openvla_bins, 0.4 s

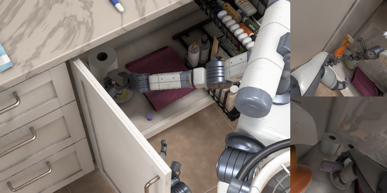R -124 -22 1803, -26 52 81, -50 -79 34, 32, tips 15 23 124, 24 71 126, 7 69 125, -10 43 56, -22 42 51. L 19 156 1636, 7 -67 74, 100 5 -5, 66, tips 15 -6 125, 21 -87 125, 4 -87 125, -12 -88 122, -28 -90 109. Camera 1585, -2 -53 -85

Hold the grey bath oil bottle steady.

128 127 127 129 129 123 47 128 128 128 128 128 128 128 128 128 128 128 128 128 128 128 128 128 128 128 128 128 177 128 128 128 128 128 128 128 128 128 128 128 128 128 128 128
